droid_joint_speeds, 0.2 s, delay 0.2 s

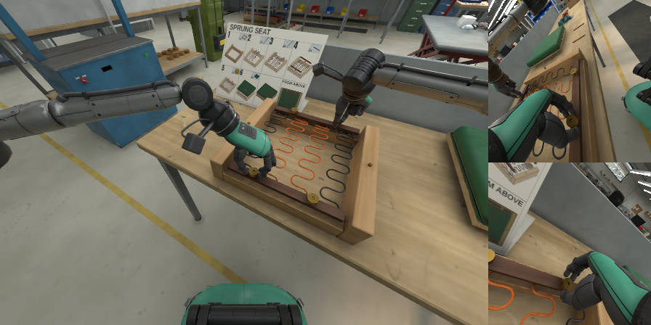R joints 107 52 -98 90 54 -82 86, 639 -318 82, 2 -3 -100, 73 -68 3, 25, tips 14 27 125, 24 67 125, 6 65 125, -10 43 56, -22 42 51. L joints 100 39 -90 110 107 -55 -32, 427 -23 81, -1 -3 -100, 10 99 -3, 24, tips 15 -28 124, 24 -66 125, 6 -68 125, -10 -42 56, -22 -41 51. Torso joints 176. Base. Head 0 38. Camera 176 0 415, 64 0 -77, 0 -100 0

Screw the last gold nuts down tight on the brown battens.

[-0.08, 0.33, 0.11, -0.07, 0.78, 0.93, -1.94, 0.71, 0.006, 0.001, 0.000, 0.000, 0.000, 0.000, 0.005, 0.003, 0.000, 0.001, -0.011, 0.031, 0.001, -0.006, 0.022, 0.10, -0.04, -0.07, 0.51, -1.60, -0.41, 2.68, 0.72, 0.000, 0.000, 0.000, 0.000, 0.000, 0.000, 0.000, 0.000, 0.000, 0.000, 0.005, 0.026, 0.000, 0.000, 0.010, -0.001, 0.000, 0.000, 0.00, 0.00, 0.00]
